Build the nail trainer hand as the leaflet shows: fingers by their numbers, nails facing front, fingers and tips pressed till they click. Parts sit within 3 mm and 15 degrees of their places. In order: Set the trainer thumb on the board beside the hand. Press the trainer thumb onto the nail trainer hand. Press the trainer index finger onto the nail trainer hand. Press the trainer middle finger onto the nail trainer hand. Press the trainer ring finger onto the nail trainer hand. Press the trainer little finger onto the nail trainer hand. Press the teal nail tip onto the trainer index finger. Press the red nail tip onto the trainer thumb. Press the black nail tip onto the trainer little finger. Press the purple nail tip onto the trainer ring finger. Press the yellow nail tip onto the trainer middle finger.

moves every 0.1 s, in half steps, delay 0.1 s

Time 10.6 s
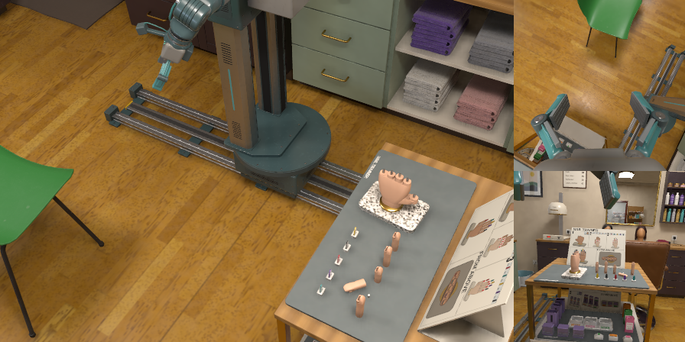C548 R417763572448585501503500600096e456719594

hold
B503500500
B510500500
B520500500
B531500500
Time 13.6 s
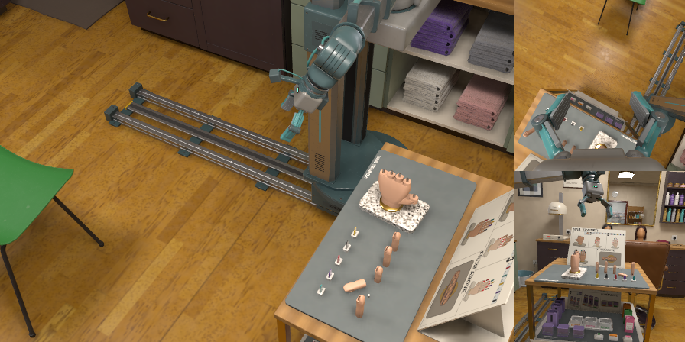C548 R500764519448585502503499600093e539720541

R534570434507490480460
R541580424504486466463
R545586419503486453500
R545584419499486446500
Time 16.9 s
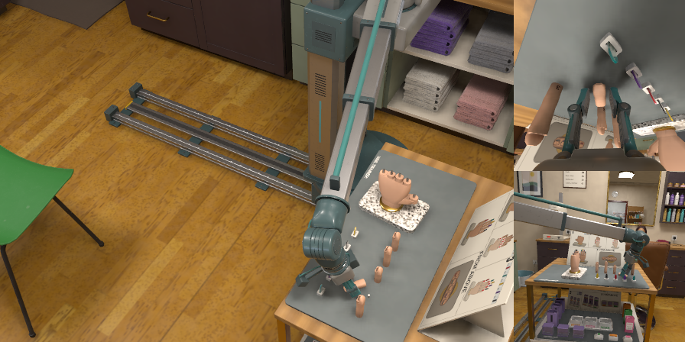C548 R537840452533594510471500596033e525783470

hold
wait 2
R498500499500500500467
hold
hold
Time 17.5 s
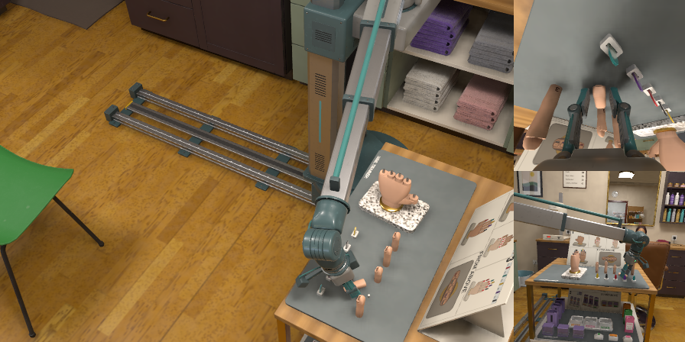C548 R537841452533594510471500596033e525783470

hold
hold
hold
R502498501
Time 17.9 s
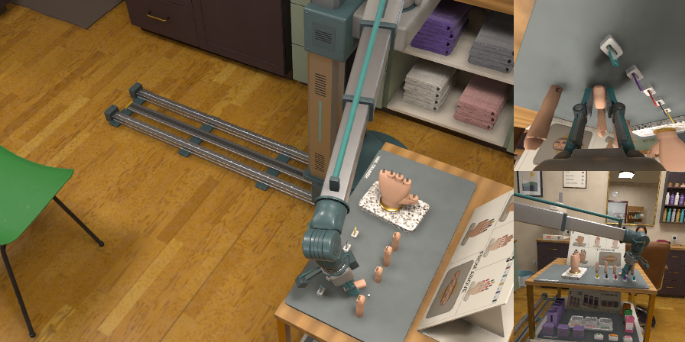C548 R537841452533594510471500596021e525783470

R502486501
R502470501499500502500
R503448502494500505500
R509430509489498512500
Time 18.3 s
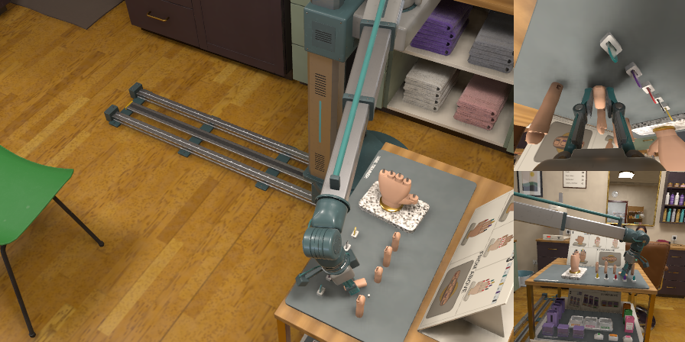C548 R537839452533594509471500596021e526781470

R519412521482498522500
R529402532474496533500
R539404542469494541500
R546410547465490546500
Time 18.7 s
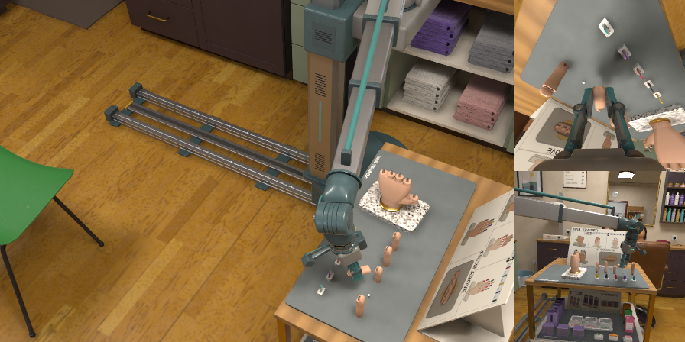C548 R539825455521598501470506595021e534767478

R549420549463488550500
R552430551460486550500
R553438554459482552500
R553444554459478552500
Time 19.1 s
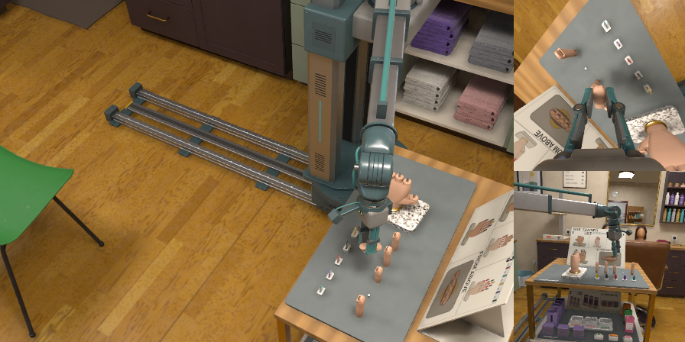C548 R548810463493597479460517590021e556753500

R553452554461476553500
R554458552462472551500
R555466553463468550500
R557470555463464550500
